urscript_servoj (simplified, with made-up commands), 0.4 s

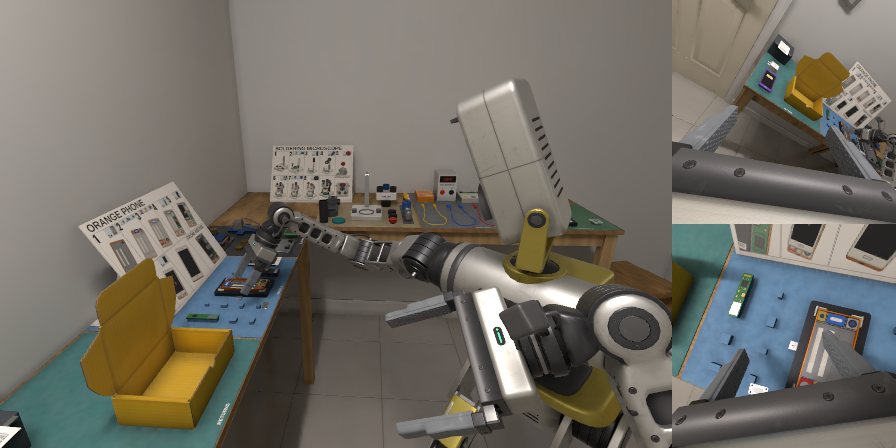R joints -33 63 68 102 -109 89 -1, 334 -610 838, 55 -15 -82, -26 -97 0, 92. L joints 70 27 -26 124 -111 88 52, 427 41 1034, 56 -71 -42, -57 -70 43, 110. Torso joints 206. Camera 686 258 1322, -58 -74 -34, -78 62 -2
right: servoj([-0.5777, 1.0915, 1.1872, 1.7866, -1.8958, 1.5510, -0.0163])
right: rq_move(41)
left: servoj([1.2163, 0.4793, -0.4452, 2.1715, -1.9297, 1.5346, 0.9096])
left: rq_move(0)
set_torso([0.206])

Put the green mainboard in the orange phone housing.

right: servoj([-0.5138, 1.3467, 0.9544, 1.4432, -1.5398, 1.4688, -0.5292])
